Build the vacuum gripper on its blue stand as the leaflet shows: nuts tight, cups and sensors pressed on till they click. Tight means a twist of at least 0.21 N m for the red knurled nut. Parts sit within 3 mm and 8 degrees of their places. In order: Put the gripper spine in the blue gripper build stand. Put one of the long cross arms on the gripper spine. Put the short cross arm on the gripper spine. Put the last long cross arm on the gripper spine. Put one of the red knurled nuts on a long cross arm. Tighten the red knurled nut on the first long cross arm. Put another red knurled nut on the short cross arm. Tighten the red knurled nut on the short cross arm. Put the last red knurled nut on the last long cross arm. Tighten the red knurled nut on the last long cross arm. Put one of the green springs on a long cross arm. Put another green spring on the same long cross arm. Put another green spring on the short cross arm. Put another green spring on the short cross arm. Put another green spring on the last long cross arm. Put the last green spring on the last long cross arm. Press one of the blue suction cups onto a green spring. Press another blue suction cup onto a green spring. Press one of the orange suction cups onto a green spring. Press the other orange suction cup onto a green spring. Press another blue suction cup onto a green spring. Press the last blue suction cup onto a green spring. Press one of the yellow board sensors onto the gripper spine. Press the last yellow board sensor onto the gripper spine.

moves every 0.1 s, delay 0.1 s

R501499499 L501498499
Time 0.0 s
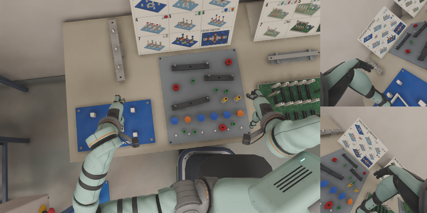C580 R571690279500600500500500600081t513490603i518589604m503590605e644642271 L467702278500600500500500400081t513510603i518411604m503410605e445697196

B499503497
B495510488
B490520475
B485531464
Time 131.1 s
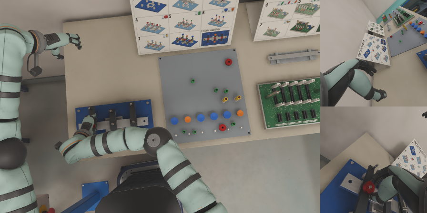C580 R430747273501600500518500598015t501526602i520555605m505553604e497683253 L426687328500600500421500438050t513492605i520429606m505429606e399661245

Rt508486502i500512501m501514502
Rt509486502i500512500m500512501
R500497499t509488500i500507500m500507500
R502495499t504495500
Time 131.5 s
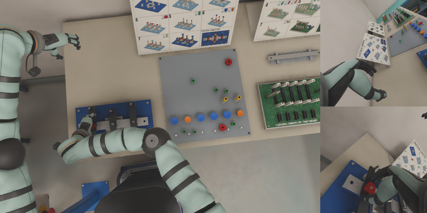C580 R429746272501600499518500598043t511511605i520567606m505567606e497683253 L425687328500600500421500438050t513492605i520429606m505429606e399661245

R503487499t501499500
R505479501t499501500
R516473506500499500500
R528471513500498500500t500501500
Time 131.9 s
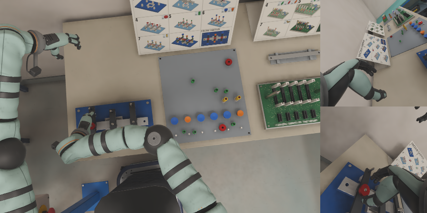C580 R432738274500600500517500599045t513510605i520568606m505568605e501678257 L425687328500600500421500438050t513492605i520429606m505429606e399661245

R539482518500497500500
R547493522500497500500
R549498523500497500500
R549499522499497500500
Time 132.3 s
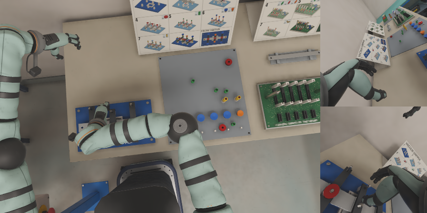C580 R451733283500600500512500599044t513511605i520568606m505568605e521674265 L425687328500600500421500438050t513492605i520429606m505429606e399661245

R548499522499498499500
R548499522500498499500
R548499522500497500500
R548499522500497500500
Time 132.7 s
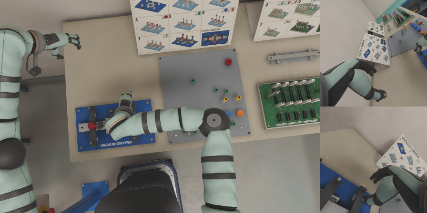C580 R472734294500600500508500600044t513511605i520568606m505568605e544675266 L425687328500600500421500438050t513492605i520429606m505429606e399661245

R548501523500497499500
R547503523500497499500
R547504522500497500500
R547504521500497500500
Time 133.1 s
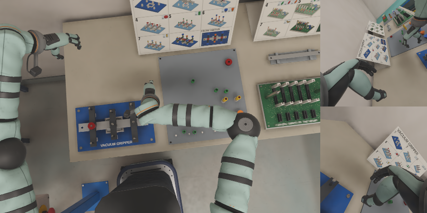C580 R493735304500600500503500600044t513511605i520568606m505568605e564675261 L425687328500600500421500438050t513492605i520429606m505429606e399661245

R547505522500497500500
R546506522500498500500e528498486
R546505522500498500500e525496486
R546505522500497500500e522498486
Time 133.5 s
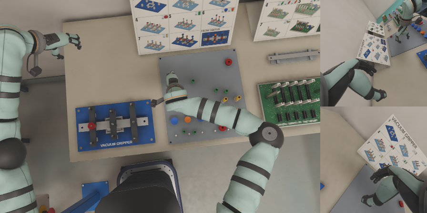C580 R512738313500600499499501600044t513511605i520568606m505568605e575674256 L426687328500600500421500438050t513492605i520429606m505429606e399661245

R546505522501497500500e519499487
R547505522501497500500
R547505521500497500500
R546505522500497500500
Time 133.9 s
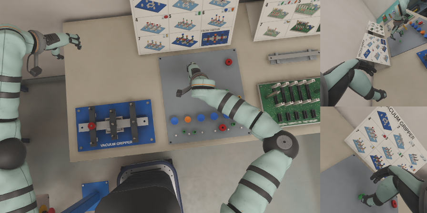C580 R533741323500600499494501600044t513511605i520568606m505568605e584674250 L426687328500600500421500438050t513492605i520429606m505429606e399661245

R546506521501497500500
R546505521501497500500
R546505521500497499500
R545504522501497499500
